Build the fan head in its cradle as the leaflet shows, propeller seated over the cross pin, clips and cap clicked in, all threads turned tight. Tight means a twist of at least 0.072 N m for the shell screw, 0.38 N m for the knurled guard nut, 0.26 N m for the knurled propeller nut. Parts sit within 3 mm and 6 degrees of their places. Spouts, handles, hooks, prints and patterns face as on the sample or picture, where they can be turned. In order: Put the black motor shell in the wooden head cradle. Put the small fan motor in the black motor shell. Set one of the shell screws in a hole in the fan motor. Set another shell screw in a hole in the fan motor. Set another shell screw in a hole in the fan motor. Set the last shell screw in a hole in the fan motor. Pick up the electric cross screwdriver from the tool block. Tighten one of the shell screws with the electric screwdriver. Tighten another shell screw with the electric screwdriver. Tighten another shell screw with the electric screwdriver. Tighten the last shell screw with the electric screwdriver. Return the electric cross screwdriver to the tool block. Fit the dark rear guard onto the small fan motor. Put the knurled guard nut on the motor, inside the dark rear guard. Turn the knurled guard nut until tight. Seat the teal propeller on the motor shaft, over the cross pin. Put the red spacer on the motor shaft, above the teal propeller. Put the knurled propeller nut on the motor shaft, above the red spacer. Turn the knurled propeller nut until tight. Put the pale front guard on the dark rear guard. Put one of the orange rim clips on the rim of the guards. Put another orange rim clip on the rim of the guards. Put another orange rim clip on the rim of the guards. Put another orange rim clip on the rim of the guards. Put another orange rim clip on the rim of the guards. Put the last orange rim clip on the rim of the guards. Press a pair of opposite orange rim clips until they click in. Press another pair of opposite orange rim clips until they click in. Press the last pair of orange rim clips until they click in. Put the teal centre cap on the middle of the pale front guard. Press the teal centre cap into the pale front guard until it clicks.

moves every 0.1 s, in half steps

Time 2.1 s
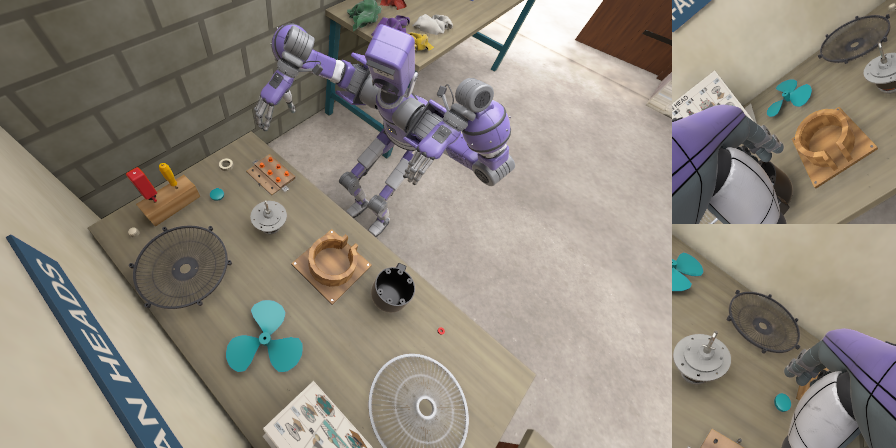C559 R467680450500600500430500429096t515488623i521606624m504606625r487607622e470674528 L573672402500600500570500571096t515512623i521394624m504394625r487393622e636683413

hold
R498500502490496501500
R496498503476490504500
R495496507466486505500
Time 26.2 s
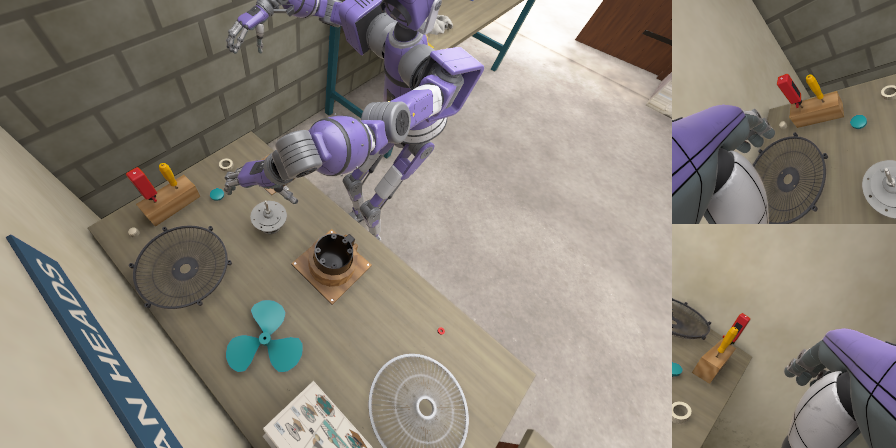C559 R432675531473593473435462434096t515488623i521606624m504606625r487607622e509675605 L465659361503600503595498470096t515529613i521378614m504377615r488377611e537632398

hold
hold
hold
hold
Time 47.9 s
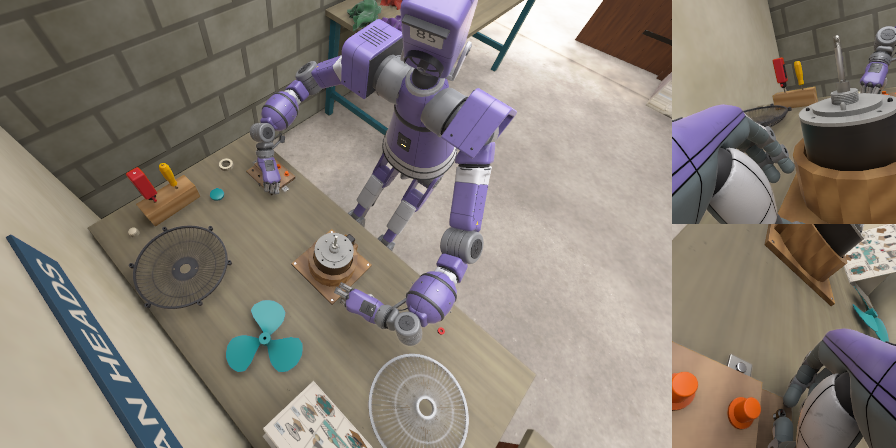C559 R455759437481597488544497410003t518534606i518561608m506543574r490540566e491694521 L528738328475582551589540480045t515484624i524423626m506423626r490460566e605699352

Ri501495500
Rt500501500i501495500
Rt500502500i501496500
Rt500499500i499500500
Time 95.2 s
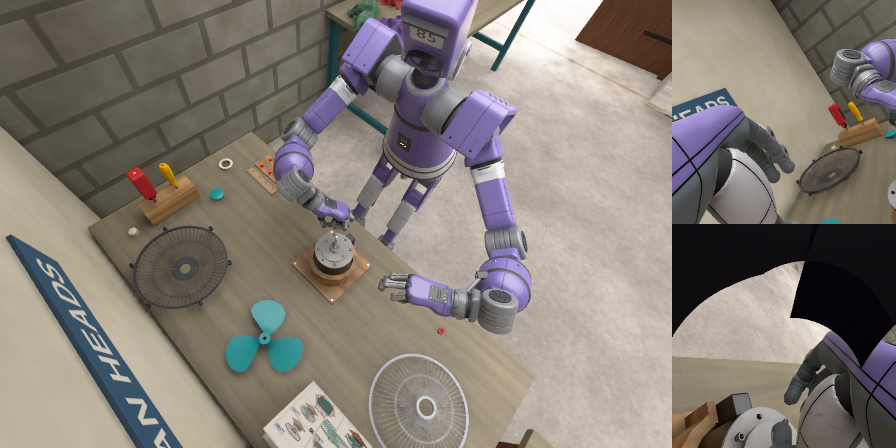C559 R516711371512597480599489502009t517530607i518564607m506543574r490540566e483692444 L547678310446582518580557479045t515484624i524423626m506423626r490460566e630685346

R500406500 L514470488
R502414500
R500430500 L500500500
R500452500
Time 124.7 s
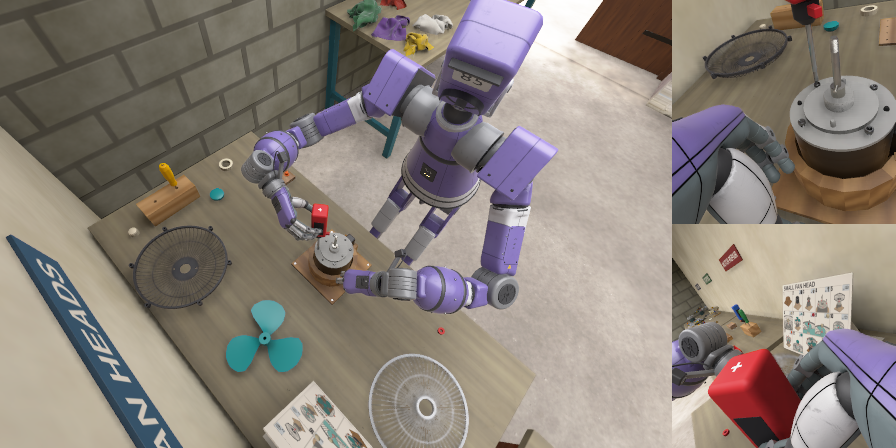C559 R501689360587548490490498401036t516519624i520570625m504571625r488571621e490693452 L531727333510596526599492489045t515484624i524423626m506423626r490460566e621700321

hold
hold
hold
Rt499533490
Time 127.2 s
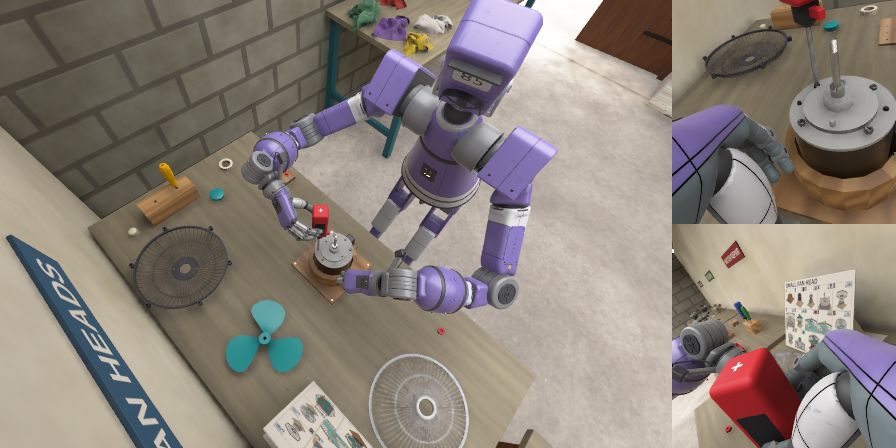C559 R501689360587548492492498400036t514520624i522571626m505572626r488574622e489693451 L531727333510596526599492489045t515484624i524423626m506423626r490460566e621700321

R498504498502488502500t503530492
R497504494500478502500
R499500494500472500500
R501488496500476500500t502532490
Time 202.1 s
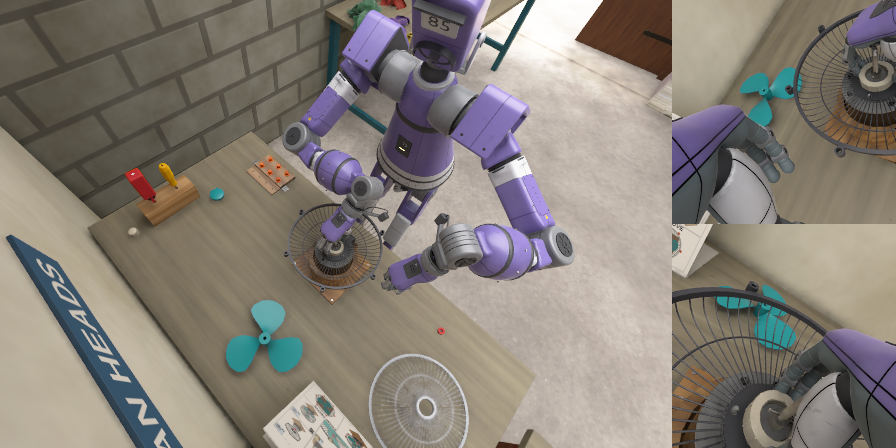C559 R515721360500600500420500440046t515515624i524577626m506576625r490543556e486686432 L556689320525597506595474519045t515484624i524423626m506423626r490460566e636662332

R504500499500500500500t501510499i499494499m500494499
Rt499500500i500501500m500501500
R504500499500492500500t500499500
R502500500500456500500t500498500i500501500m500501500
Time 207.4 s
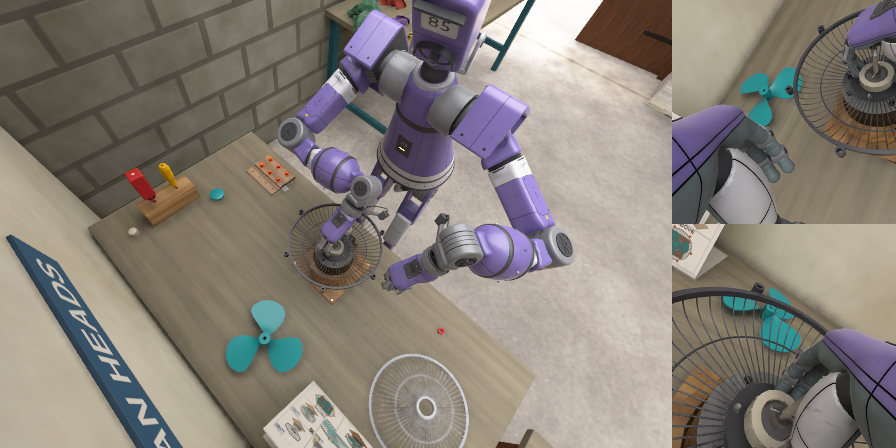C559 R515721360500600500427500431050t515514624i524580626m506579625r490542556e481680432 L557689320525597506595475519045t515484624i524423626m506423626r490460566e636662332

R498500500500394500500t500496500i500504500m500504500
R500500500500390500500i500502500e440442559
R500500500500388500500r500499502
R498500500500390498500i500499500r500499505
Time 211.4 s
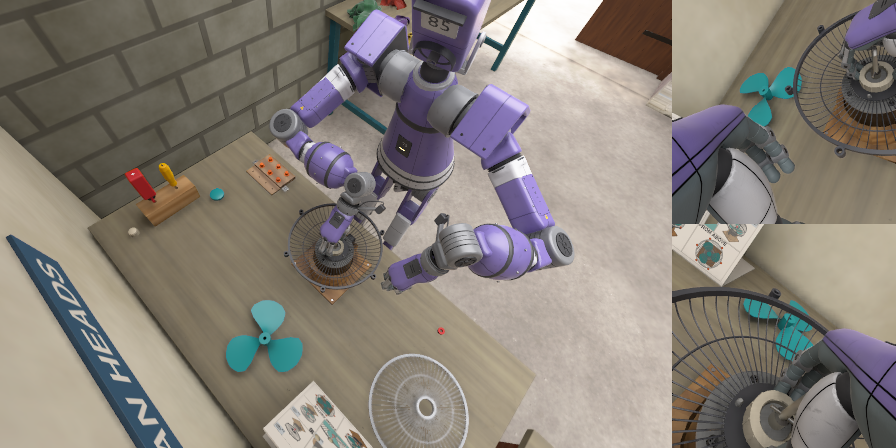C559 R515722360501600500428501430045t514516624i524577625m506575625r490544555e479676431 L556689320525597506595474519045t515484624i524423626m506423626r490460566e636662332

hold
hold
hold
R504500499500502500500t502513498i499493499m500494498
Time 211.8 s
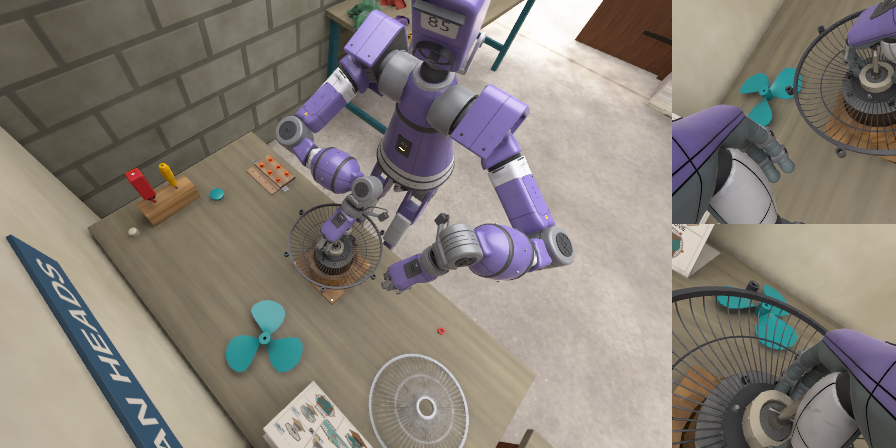C559 R515721360500600500421500439045t515516624i524577625m506576625r490544555e481678429 L556689320525597506595474519045t515484624i524423626m506423626r490460566e636662332

Rt499500500i500499500m500499500
Rt500499500i500501500m500501500
R502500500500490500500t500498500i500501500m500501500
R502502500502452500500t501498500i500502500m500502500
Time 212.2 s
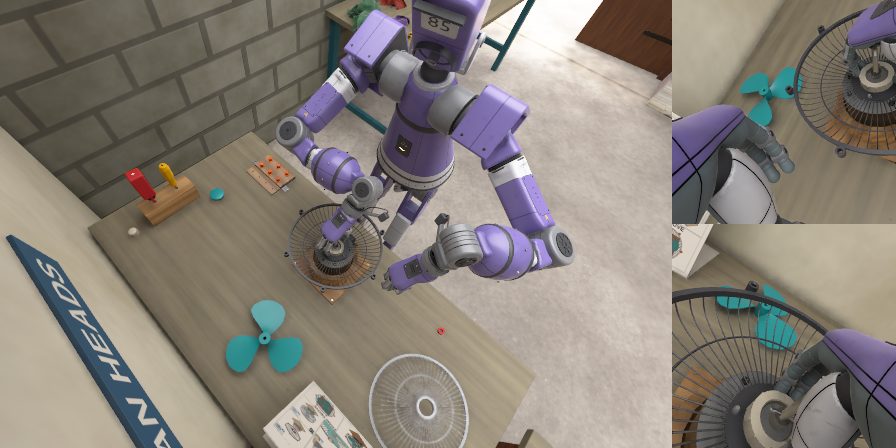C559 R515721360500600500421500438050t514514624i524579626m506578626r490544555e481678429 L557689320525597506595474519045t515484624i524423626m506423626r490460566e636662332

R500502498502410500500t501497500i500502500m500502500e441456551
R500500498500388500500t501497500i500504500m500505500r500498504
R500500500498384500500m501505500r500499505e440436561
R500500500500384500500i500501500m501503500r500499505
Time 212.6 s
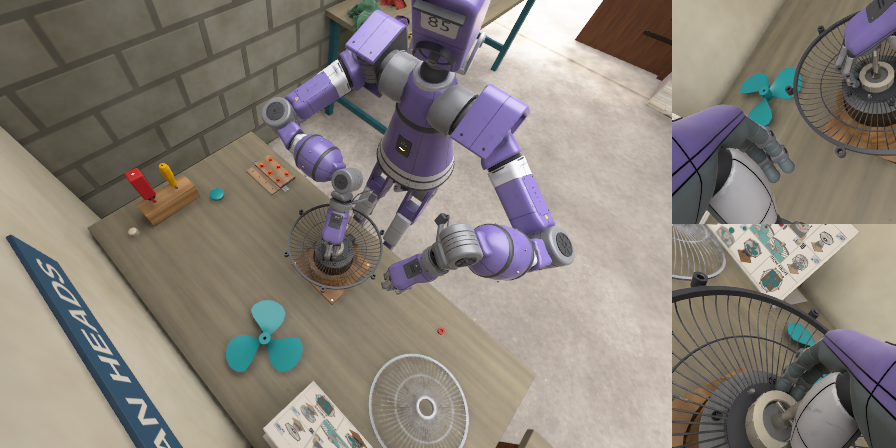C559 R515722360500600501469501405056t515511624i524582626m506581625r490542557e470668440 L556689320525597506595475519045t515484624i524423626m506423626r490460566e636662332

R498498500500382498500r500499506e460412518
R498498498500398498500t500501500m500499500
R495496497500416498500r500499504
R497498496500424498500r500499502
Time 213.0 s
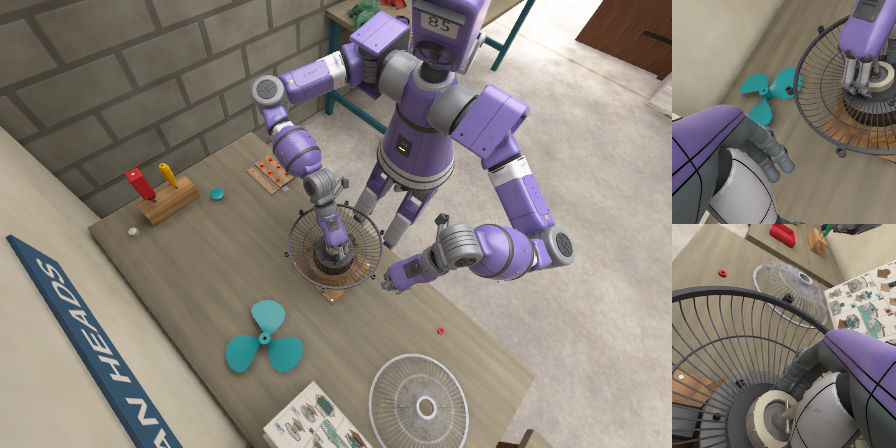C559 R515722360499600500543501410057t515511624i524583626m507583625r490541564e464653440 L556689320525597506595474519045t515484624i524423626m506423626r490460566e636662332

R497500496500424498500
R500500498500422500500e517532475
R502500500500420500500r500500501e526550470
R502502502500406500500
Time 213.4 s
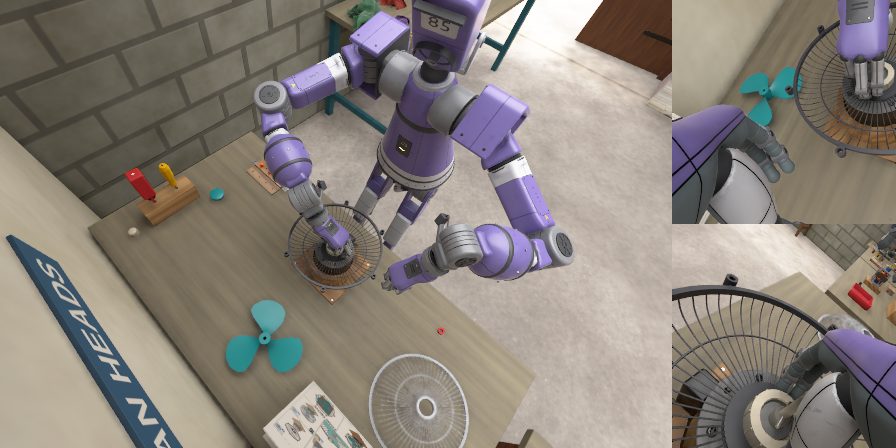C559 R515722359500600500587500451055t515511624i524582626m506581625r490540566e467656435 L556689320525597506595474519045t515484624i524423626m506423626r490460566e636662332

R502500500500392500500
R504502499502384500500m500502500
R504500499500382500500e570492403
R504500499500380500500
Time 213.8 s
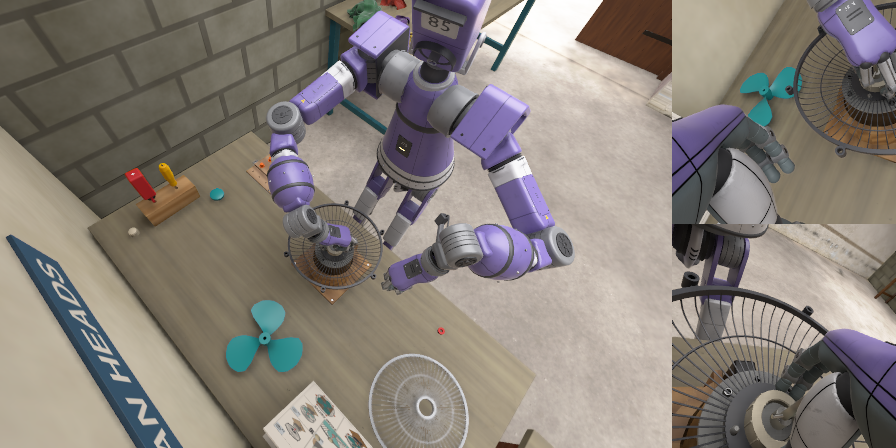C559 R515722359501600500597499526056t515512624i524582626m506582625r490540566e478659419 L557689320525597506595474519045t515484624i524423626m506423626r490460566e636662332

R502498500500386502500t500502500i500498500m500498500e578474412
R500500500501426504500t500505500i500495500m500495500
R498496498501470504500t499500500i500495500
Rt500499500i500495500m500495500
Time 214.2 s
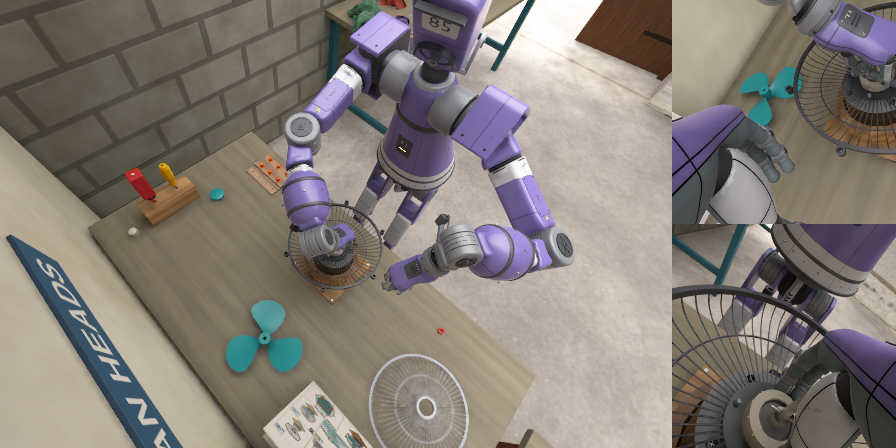C559 R516721359501600500569499572050t515514625i524579626m506579625r490540566e489656407 L557689320525597506595474519045t515484624i524423626m506423626r490460566e636662332

R498500500i500499500m500495500
R498502500500498502500t500499500m500495500
R498502500500502502500t500505500i500497500m500499500r500500499
R498502500500536500500t501515499i499492499m500495499r500500497
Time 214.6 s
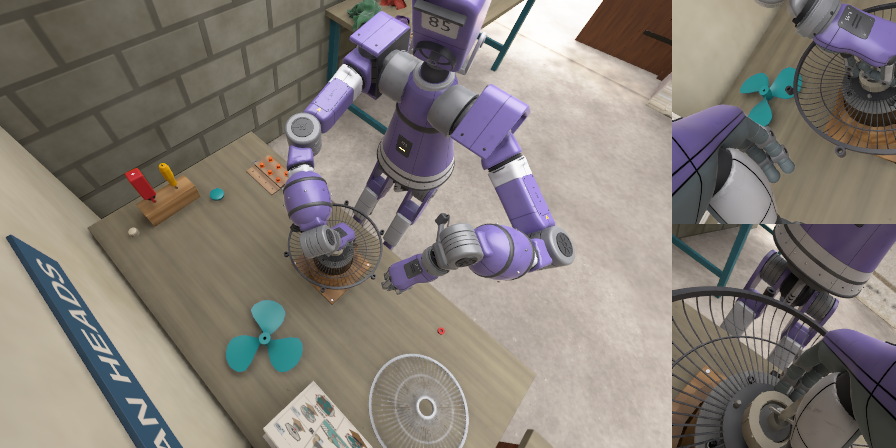C559 R516721359500600500569500573050t515513625i524578626m506576625r490540566e489656407 L557689320525597506595475519045t515484624i524423626m506423626r490460566e636662332

R496502499500578500500t501523496i499488498m500491497e445508551
R496502501500600500500t502524495i499487497m500488496r500500497
R496502501500606500500t503525494i499485497m499486496r500500497
R498502500498606500500t504524495r500500497e434502589
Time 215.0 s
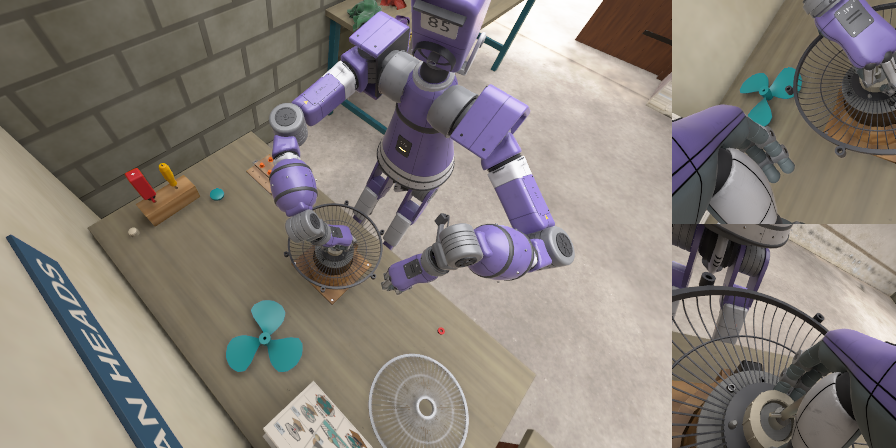C559 R515722359500600500598500520045t514516624i524577625m506576625r490540562e477658419 L557689320525597506595475519045t515484624i524423626m506423626r490460566e636662332

R498500502500608500500r500500497
R496500503500604498500m500487497r500500497
R496502503500596498500e461476564
R498502502498590500500r500501497
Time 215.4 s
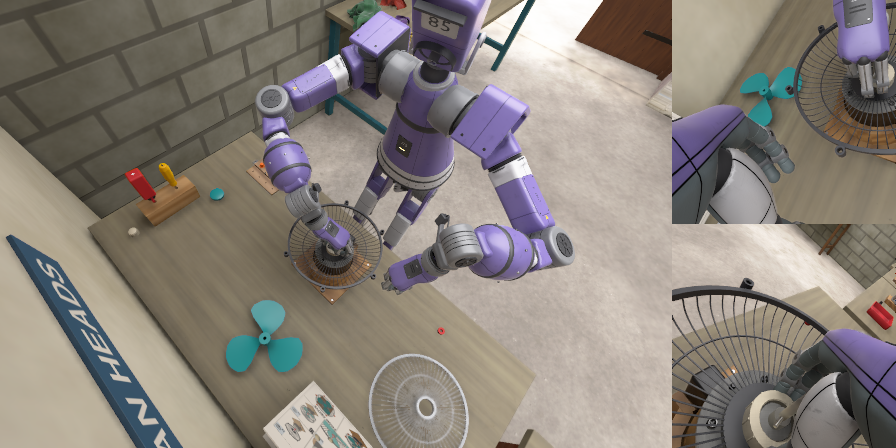C559 R515722359500600501587500450045t514516624i524576625m506575625r490540559e467655435 L557689320525597506595475519045t515484624i524423626m506423626r490460566e636662332

R499502504500582500500e479474535
R501502506500578498500e489518536
R503502506500584498500t508525495r500501499e505572544
R501502504500592500500e517594536
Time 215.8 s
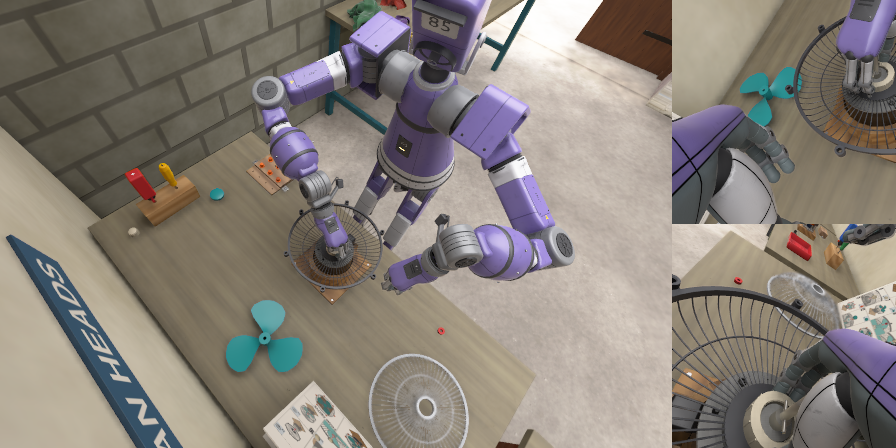C559 R515722359500600501547500412045t512516624i525576625m506576625r490542556e465657442 L557689320525597506595474519045t515484624i524423626m506423626r490460566e636662332

R500500502500576500500
R502500502498538500500
hold
hold
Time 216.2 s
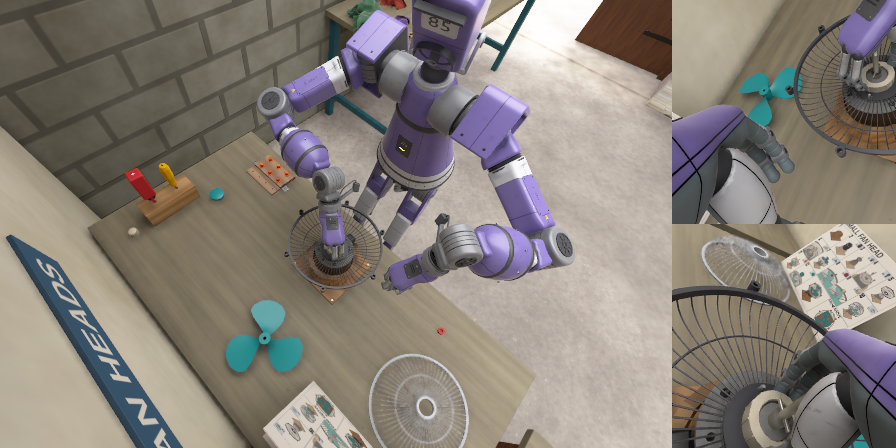C559 R515722359500600500514500401045t515515624i524576625m506575625r490542556e467667445 L557689320525597506595475519045t515484624i524423626m506423626r490460566e636662332

R504500501500500500500t504523496i498487498m500489497r500501500
Rt502510499i499494499m500495499
Rt499500500i501500500m500501500r500499500
R504500501500496500500t500499500i500501500r500499500
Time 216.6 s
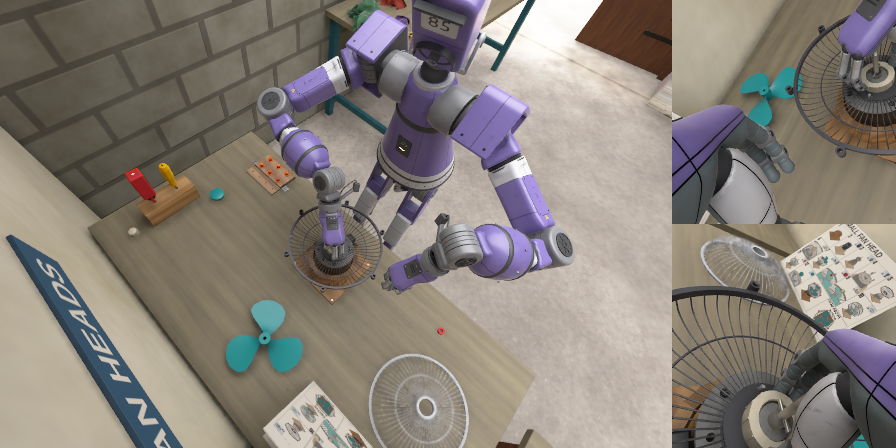C559 R515722359500600500514500401048t515514625i525578625m506576626r490542556e467667445 L557689320525597506595474519045t515484624i524423626m506423626r490460566e636662332

R504500501500482500500t500499500i500502500m500502500
R502500502500470500500t501508499i499497499m500497499r500498510
R500500502500478500500t502522496i499489498m500490497r500499508
R500500500t503534492i498483497m500483495r500500503
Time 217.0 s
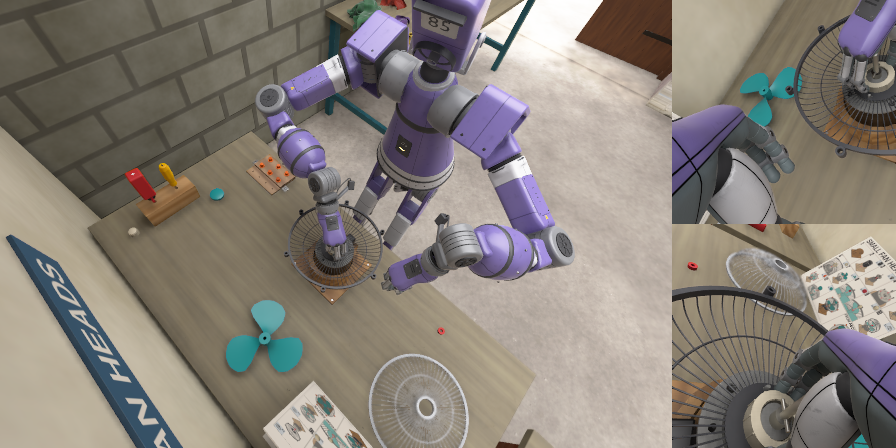C559 R515722359500600500528500404047t515516624i524578625m506577625r490540563e466664445 L556689320525597506595474519045t515484624i524423626m506423626r490460566e636662332

Rt503537489i498481496m500481494r500500497
Rr500500497
R502500500500498500500r500500497
Rr500501497
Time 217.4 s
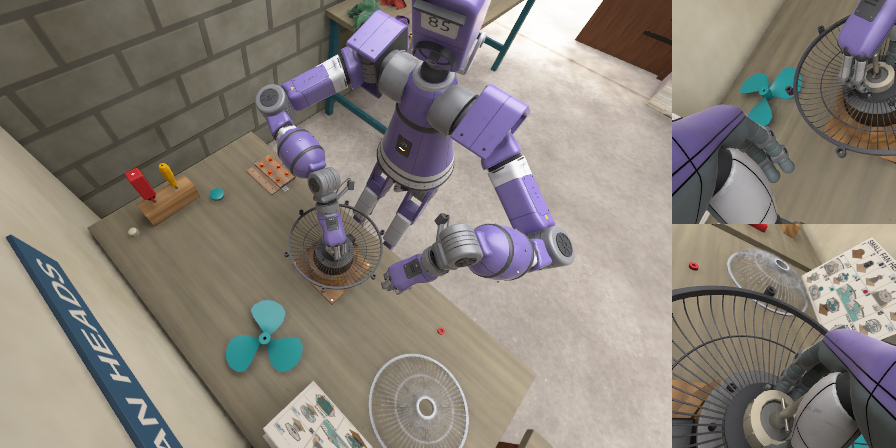C559 R515722359500600500529500404045t515517624i524577625m506576625r490541559e466664445 L556689320525597506595474519045t515484624i524423626m506423626r490460566e636662332

hold
hold
R502500502500512500500r500501498
R502500502500526500500
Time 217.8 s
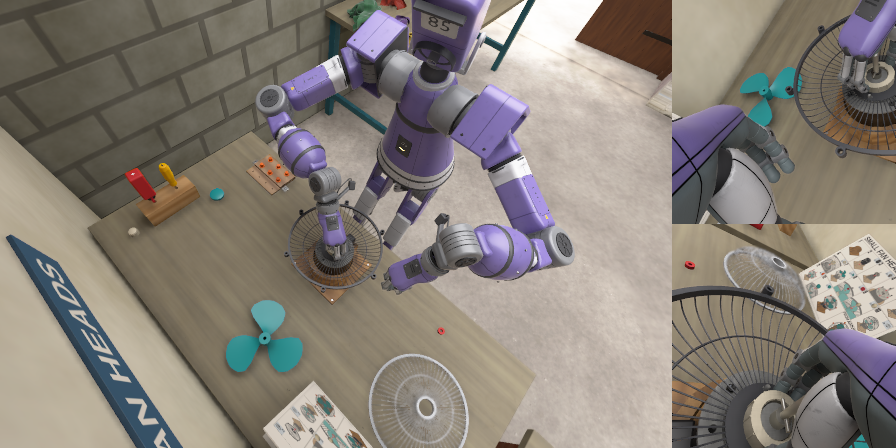C559 R515722360500600500524500403045t514517624i524577625m506576625r490542557e466665445 L556689320525597506595474519045t515484624i524423626m506423626r490460566e636662332

R502500502500534500500
R502500500500538500500
R502500500500538500500
R502500500500538500500
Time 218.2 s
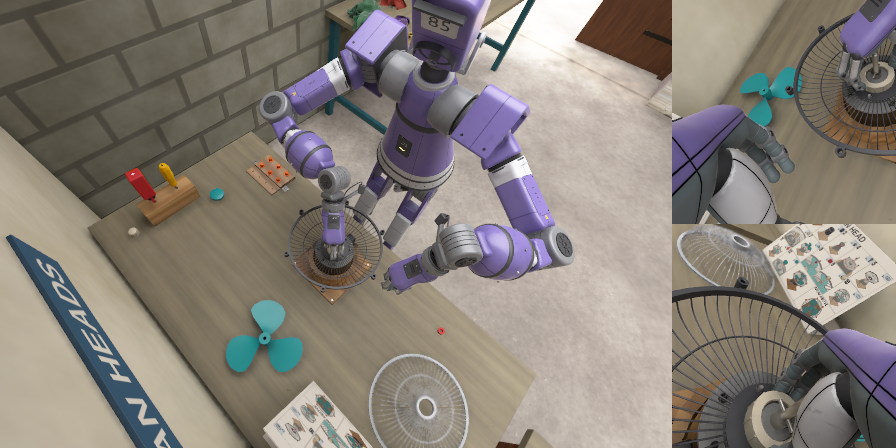C559 R515722360500600500502500400045t512517624i525577625m506576625r490542556e469669444 L557689320525597506595474519045t515484624i524423626m506423626r490460566e636662332

R502500502500536500500e512516488
R502500502500536500500
R502500500500536500500t508535489r500501500
R502500500500538500500
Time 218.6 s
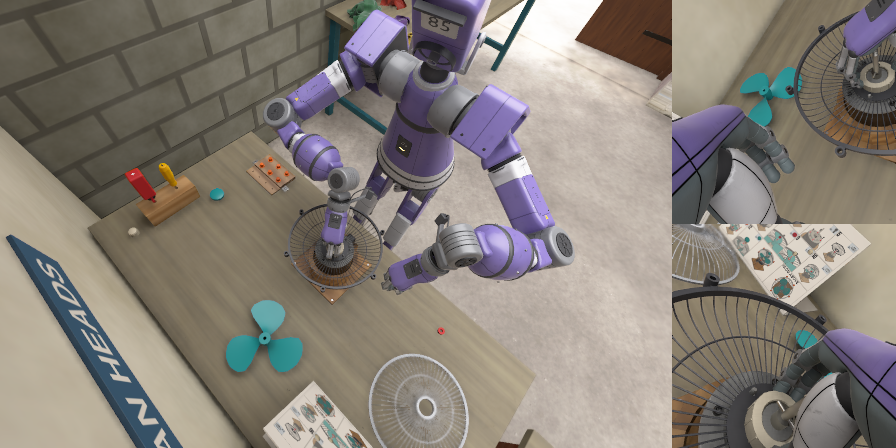C559 R515722360500600500474500403044t511517624i525576625m506576625r490543556e471673442 L557689320525597506595474519045t515484624i524423626m506423626r490460566e636662332

R502500500500538500500
R502500502500538500500
R502500502500538500500t511536490
R502500502500538500500
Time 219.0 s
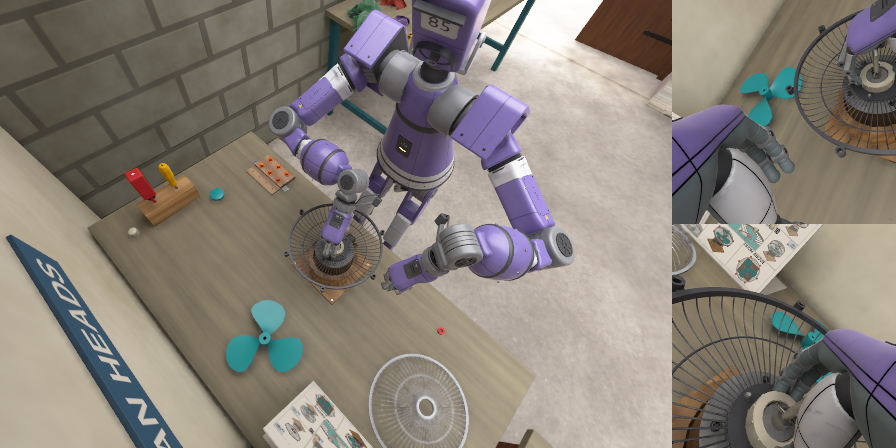C559 R516722360500600500451500413044t509517624i525576625m507577625r490543556e476677438 L557689320525597506595474519045t515484624i524423626m506423626r490460566e636662332

R502500502500538500500e522512472
R502500502502536500500t515536489m498480493
R500500502502526500500
R500500502t519535489i496482496m498478493
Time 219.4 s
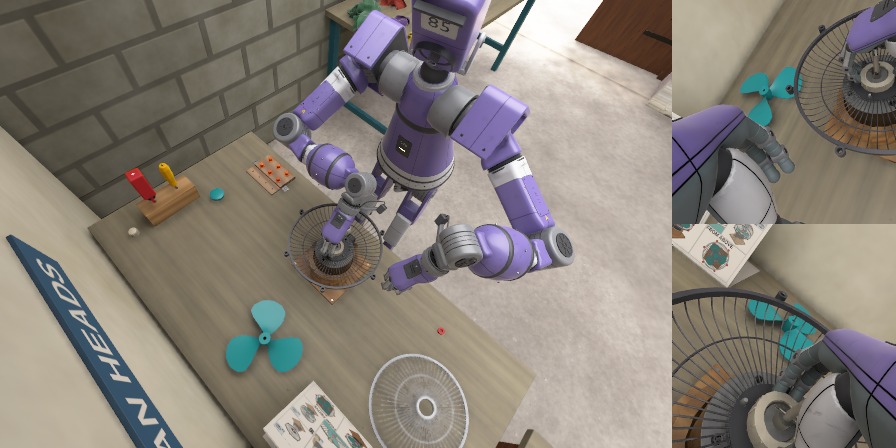C559 R516722360501600500437500422044t506518623i526576625m507578625r490543556e479679434 L557689320525597506595474519045t515484624i524423626m506423626r490460566e636662332

hold
Rt521536489
R500500502500508500500
R502500502500520500500t522536488
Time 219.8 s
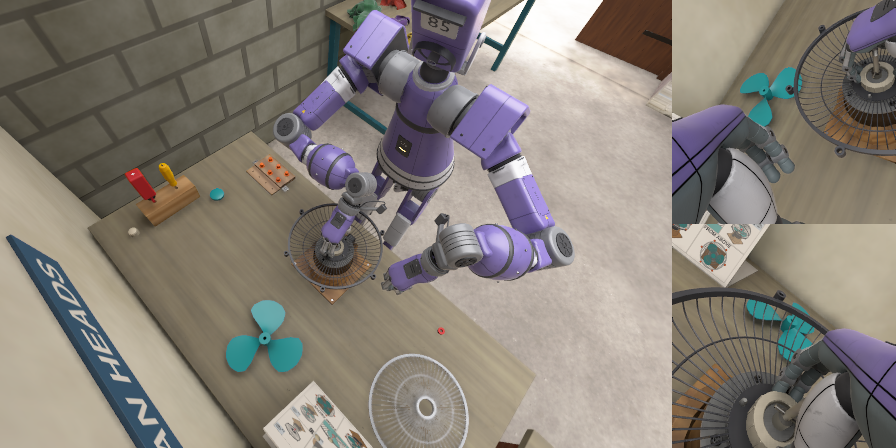C559 R516722360500600499435500424044t508518624i526576625m507578625r490543556e479680434 L556689320525597506595474519045t515484624i524423626m506423626r490460566e636662332

R502500502500532500500
R502500502502528500500
Rt523536488i495481496
hold
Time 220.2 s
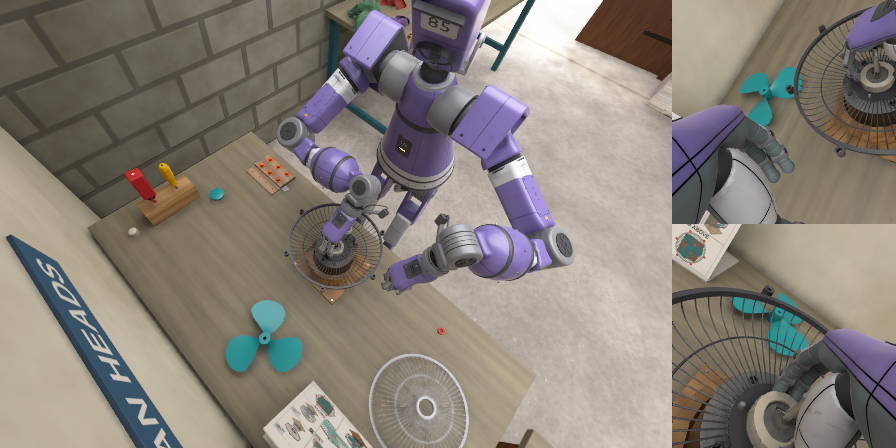C559 R516722360500600500427500431044t507518624i526576625m508578625r490543556e482681432 L556689320525597506595474519045t515484624i524423626m506423626r490460566e636662332

hold
Rt513519497i497490498m498488497 L493472491498500510500
Rt499500500i501500500m500499500 L483442480495500521500
Rt500499500i500501500m500501500 L471422468492500529500
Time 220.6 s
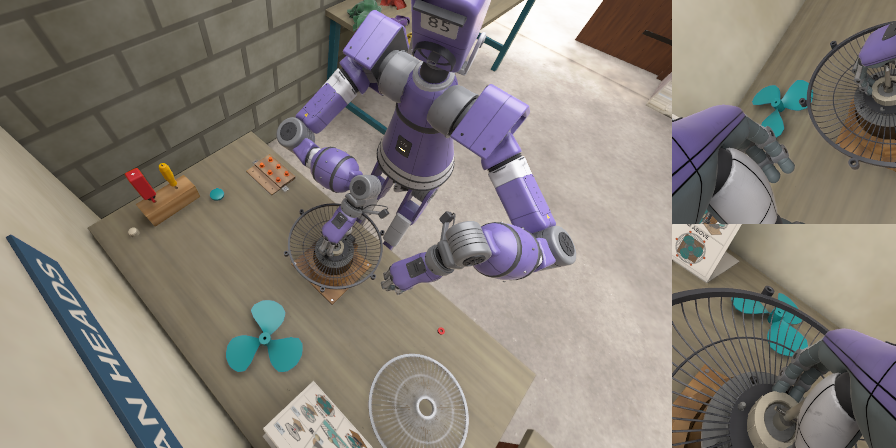C559 R516722359500600500427500432046t505517623i526577625m508579625r490543556e482681432 L554682317516599504597484520045t515484624i524423626m506423626r490460566e636661331

R500500502t501498500i500501500m500501500 L460418460493500533500
Rt502498500i500502500m500501500 L454418450493500535500
Rt502497500i500502500m500501500 L457422442493498535500
Rt505491500i499508500m499507500r500498504 L472440431491498536500
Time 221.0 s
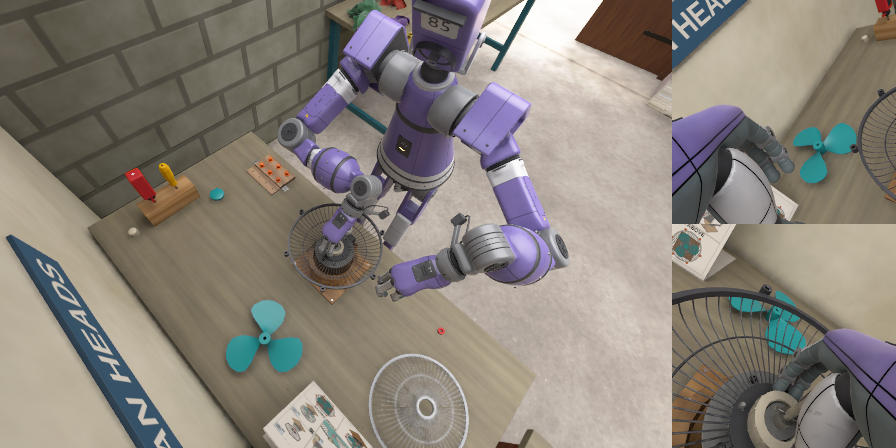C559 R516722360500600500425500433052t507514623i526580625m508582626r490543556e483682431 L544666307492600499598508521045t515484624i524423626m506423626r490460566e631660329

R500496502t506492501i498510500m498510500r500499505 L490458421491500536500
R500474500t506495501i498506500m499506500r500499505 L507492428493500531500
R500448498i498500500m499500500r500499505 L514518445495500523500
R500428498t503501500m500496500r500499505e491470479 L512522470496498513500
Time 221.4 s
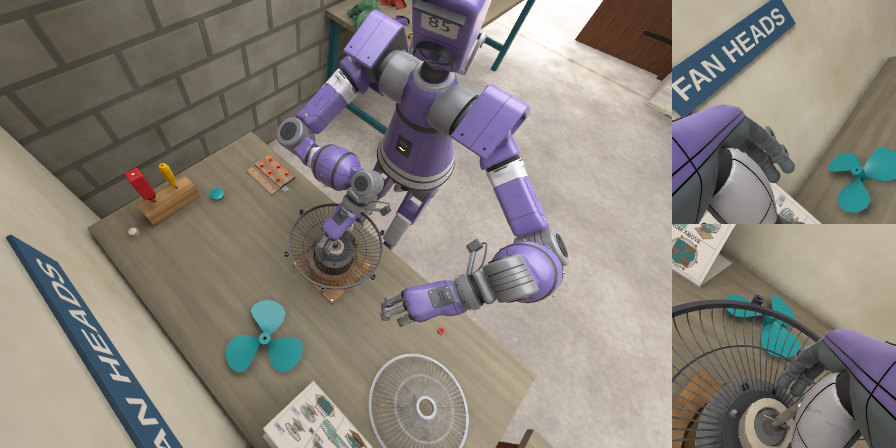C559 R516715360500600500425500434065t513508624i524587625m506588626r490541563e482680430 L545664293472596495594528520045t515484624i524423626m506423626r490460566e634663331

R500416500r500499504e492464475
R500412500e490454471
R500416500e483440470 L500500502500500500500
R500432500e480436473
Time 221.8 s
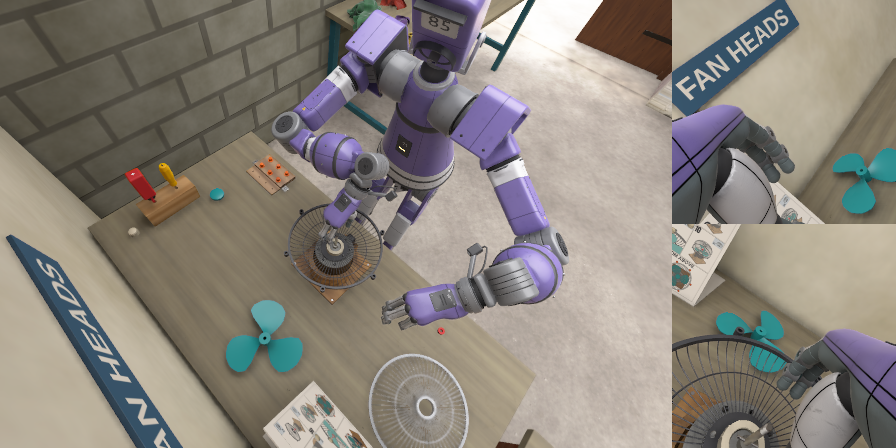C559 R516698360500600500425500434062t515509624i524586625m506586626r490541566e480671425 L545665293471596494593530520045t515484624i524423626m506423626r490460566e635664332

R500448500e483442480 L500500500
R500474500e490466489
hold
hold
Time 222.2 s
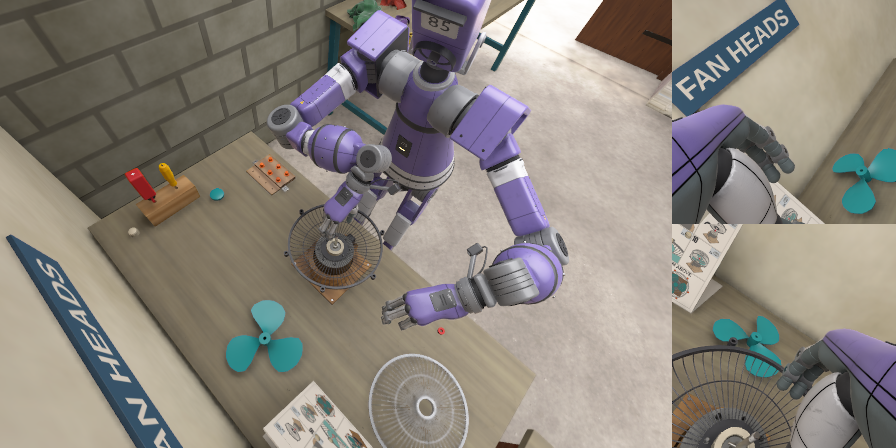C559 R516693360500600500425500434062t515509624i524586625m506586626r490540566e477663422 L545665293471596494593529520045t515484624i524423626m506423626r490460566e635664332

R500500500
B501500501
B504505507
B510513518
B518522530
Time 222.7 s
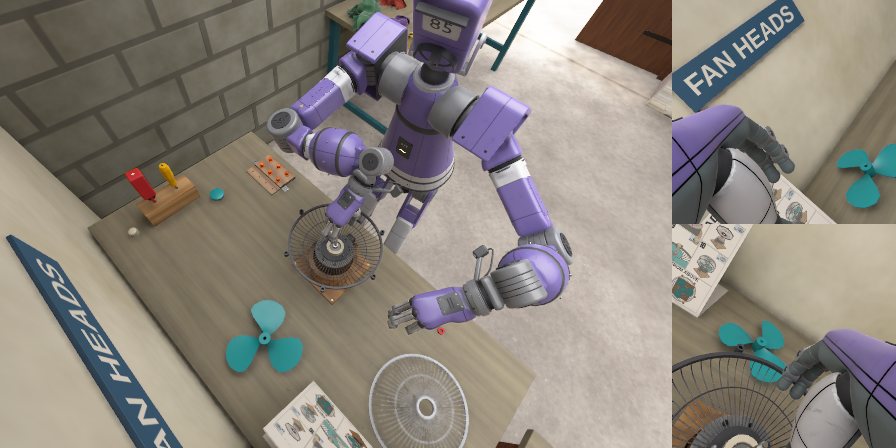C559 R518692355501600500427500431062t515509624i524586625m506586626r490540566e478663418 L550664289472596492593529523045t515484624i524423626m506423626r490460566e637664331

B523528539
B525531544
B524530543
B521526537
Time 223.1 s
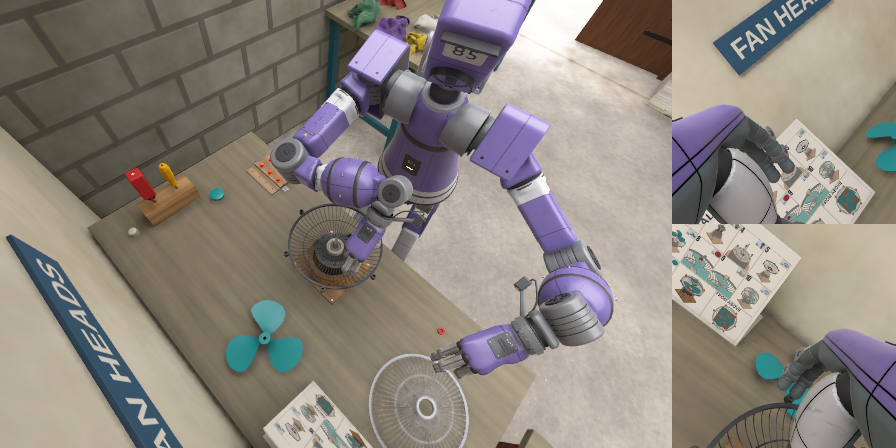C559 R531693332500600500436500423062t515509624i524586625m506586626r490541566e483663391 L570665270472596490589530534045t515484624i524423626m506423626r490460566e651664324

B515518526
B508509513
hold
hold
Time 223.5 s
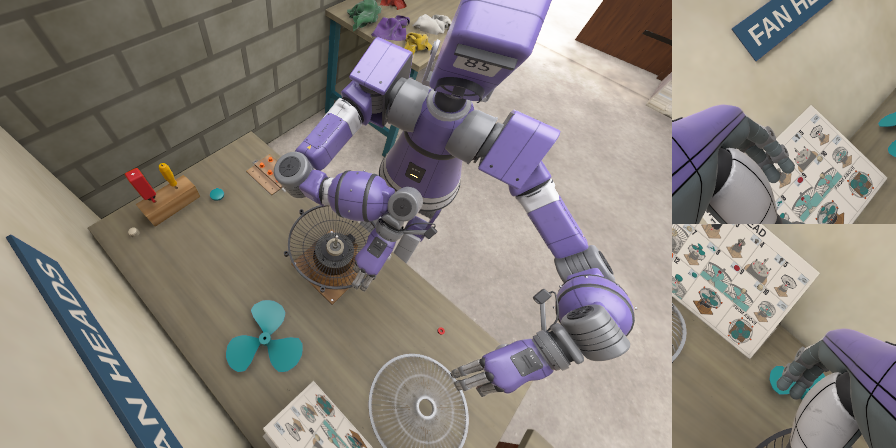C559 R535693326500600500439501421062t515509624i524586625m507586626r490541566e486663380 L576665265473596489588530537045t515484624i524423626m506423626r490460566e657664321

hold
hold
hold
hold
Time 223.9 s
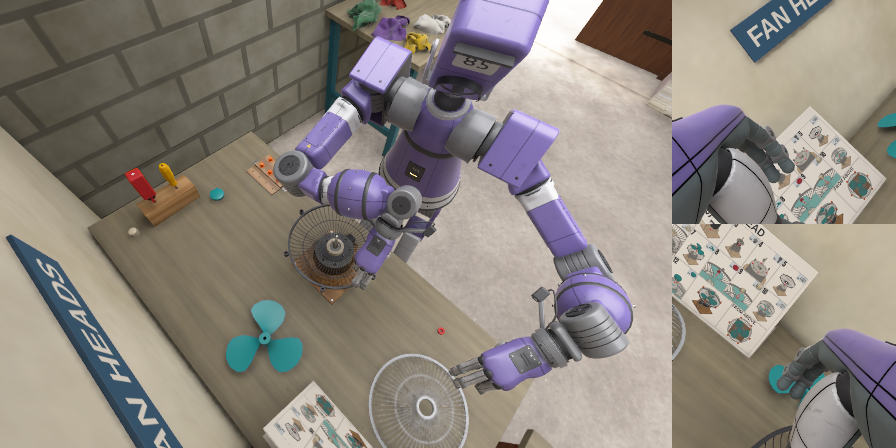C559 R535693326500600500439500421062t515509624i524586625m507586626r490541566e486663381 L576665266473596489588529537045t515484624i524423626m506423626r490460566e657664321

hold
R470508486500492500500t500502500i500498500m500498500e470476517
R436516467500486500500t500505500i500495500m500495500e449466536
R408524455500480500500t500505500i500495500m500495500e441476553
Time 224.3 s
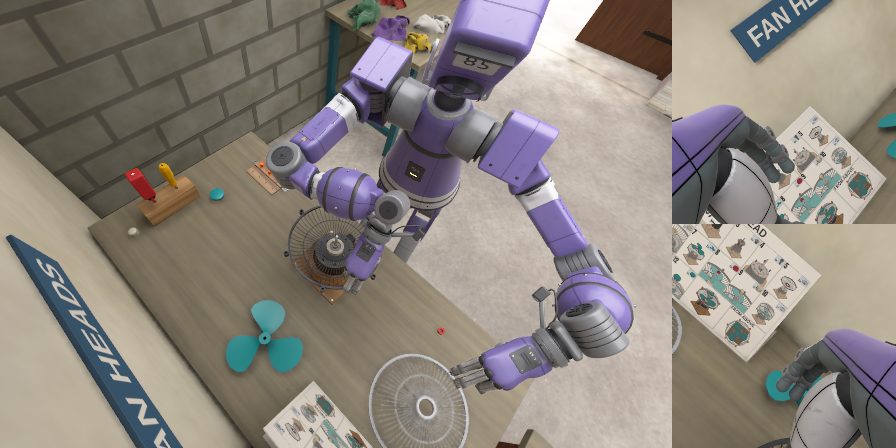C559 R527695322500600500444500417056t515511624i523582625m506583626r490541566e480659384 L576665266473596489588530537045t515484624i524423626m506423626r490460566e657664321

R402530452500478500500t500505500i500495500m500495500
R400536450500476500500t500504500i500498500m500498499
R400536450498476500500t501516498i500492499m500492498r500500498
R398538451498476500500t500502500i500498500m500498500r500499500
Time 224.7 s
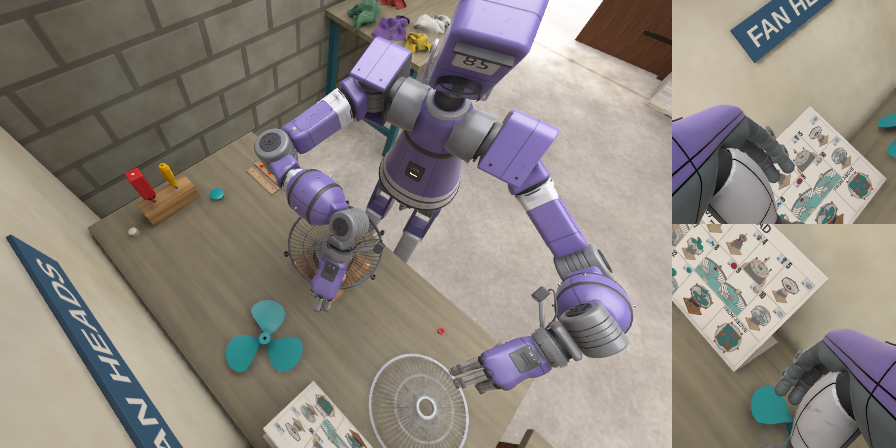C559 R507702312500600501458501409039t515522624i523576625m506576624r490541565e472659394 L576665266473596489588530537045t515484624i524423626m506423626r490460566e657664321

R396540451498476500500t500497500i500501500r500500501
R396540453498476500500i500503501m500503501
R398542457498476500500
R399546460500476500500
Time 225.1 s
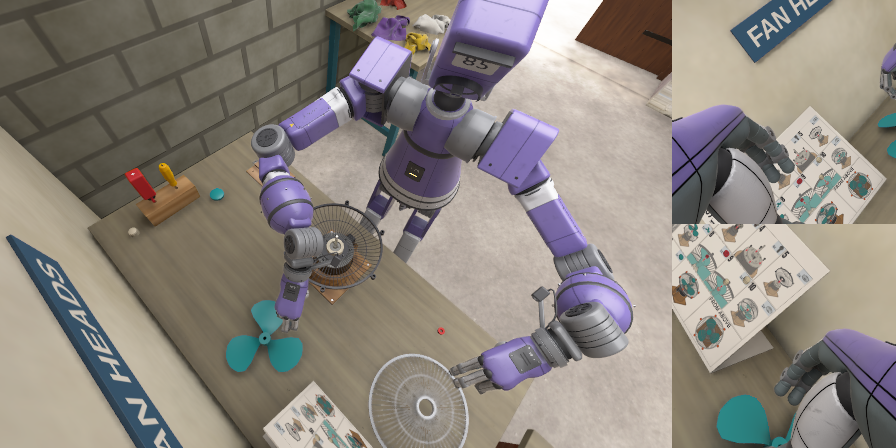C559 R486710303500600500474500403048t515515624i524578626m506578625r490540566e470660398 L576665266473596489588530537045t515484624i524423626m506423626r490460566e657664321

R399554462500476500500
R410566469498476500500
R421584475498476500500
R443600482498476500500
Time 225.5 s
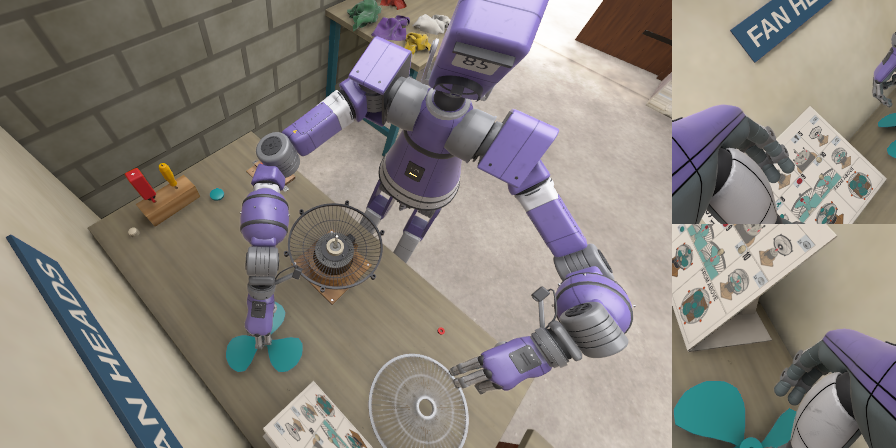C559 R469724297500600501491501400048t515515624i524578626m506578625r490540566e473663395 L576665266473596488588529537045t515484624i524423626m506423626r490460566e657664321

R464606487498476500500
R483594494498480500500
R493574497500486502500
R498544500500492502500
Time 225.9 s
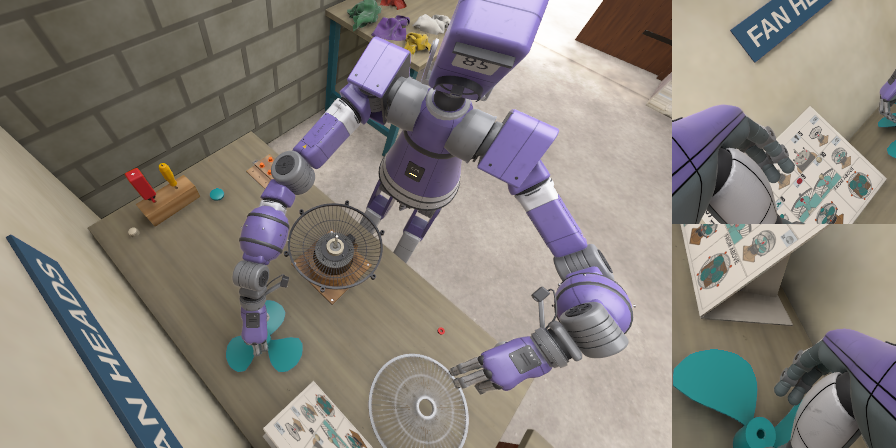C559 R465742296500600500504500400048t515515624i524578626m506578625r490540566e483670387 L576665266473596488588529537045t515484624i524423626m506423626r490460566e657664321

hold
hold
hold
hold
hold
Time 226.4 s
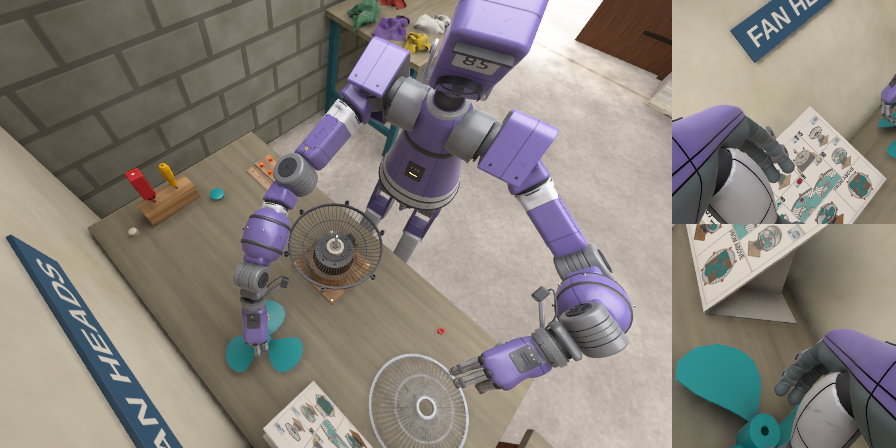C559 R465743296500600500504500400048t515515624i524578626m506578625r490540566e485671386 L576665266473596489588529537045t515484624i524423626m506423626r490460566e657664321

R502512500e502514500 L500510500
R505530503502500498500e503550506 L498526498502500498500e504516497
R507544503e502582512 L498538498e505524493
R498530500e498584514 L500528500e509524493
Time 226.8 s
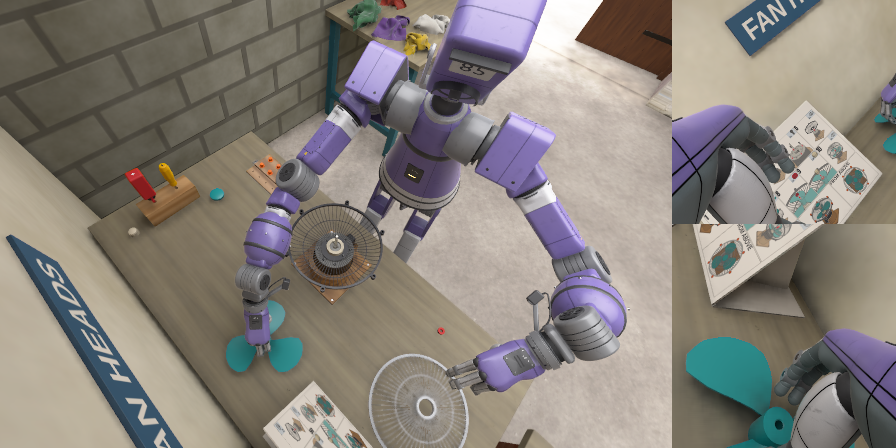C559 R466747297501600501505501400048t515515624i524578626m506578625r490540566e486680387 L576669266474596490588528537045t515484624i524423626m506423626r490460566e658667321

R493498493496500503500e503558510 L502502502498500502500e512510496
R493484495e509526503 L502490502
L500490502498500502500
L500502500
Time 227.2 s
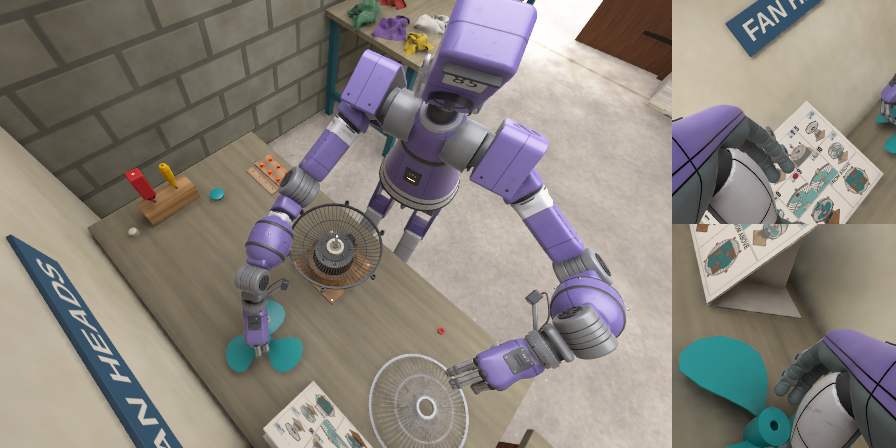C559 R465747296500600500504500400048t515515624i524578626m506578625r490540566e487687388 L576670266473596489588529537045t515484624i524423626m506423626r490460566e659668320

R500504500
L500502500
R500504500
R500514500500502500500
